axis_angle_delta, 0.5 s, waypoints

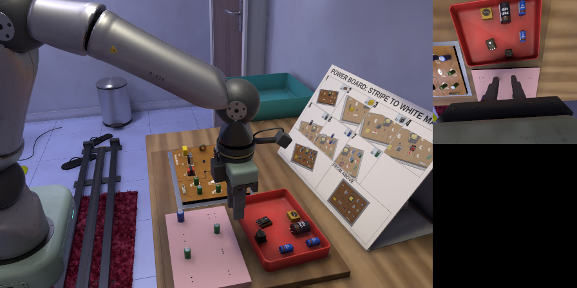R 524 -173 112, 0 0 -100, 5 -100 1, 27. Base. Camera 381 -693 561, 17 85 -49, 98 -21 -1

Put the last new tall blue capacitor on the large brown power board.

position: -10.1 7.8 -1.4; rotation: 0.12 0.15 -0.98 2.9
base: 0.0 0.0 0.0
